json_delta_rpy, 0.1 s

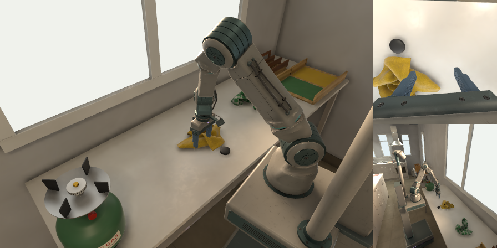R 439 -21 916, 1 0 -100, 1 100 0, 80. Base. Camera -35 647 1650, 51 -60 -62, -77 -64 -1

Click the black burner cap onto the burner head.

{"arm": {"position": {"x": -7.6, "y": -19.7, "z": -12.3}, "rotation": {"roll": 0.1, "pitch": 0.0, "yaw": -3.5}}}
